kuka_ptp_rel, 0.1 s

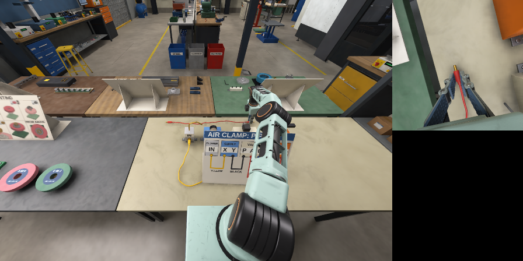R joints 27 82 31 34 -45 62 86, 716 -279 24, 10 -20 -97, -99 0 -10, 15. Torso joints 455. Base. Head 0 49. Camera -2 135 728, 66 0 -75, 0 -100 0

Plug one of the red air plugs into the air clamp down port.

PTP_REL {A1 1.74, A2 -2.19, A3 3.31, A4 3.24, A5 -3.32, A6 0.59, A7 1.09}
GRIP(0.0)
